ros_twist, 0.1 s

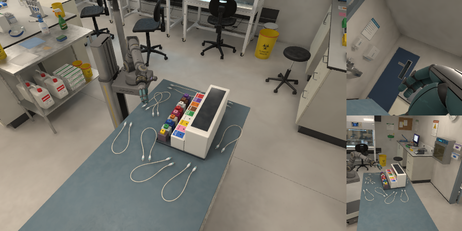R 377 -548 1202, 38 -63 -68, 3 -73 69, 40, tips 13 13 105, 20 66 105, 5 66 105. Base. Camera 717 -1341 1977, -16 67 -72, 98 22 -1

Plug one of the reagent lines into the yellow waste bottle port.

twist: {linear: {x: -0.167, y: -0.092, z: -0.124}, angular: {x: 0.19, y: -0.41, z: -1.01}}
gripper: {position: 0.040}
thumb: {thumb_x: 0.000, thumb_y: 0.000, thumb_z: 0.000}
index: {index_x: 0.000, index_y: 0.000, index_z: 0.000}
middle: {middle_x: 0.000, middle_y: 0.000, middle_z: 0.000}
cmd_vel: {linear: {x: 0.000, y: 0.000}, angular: {z: 0.00}}
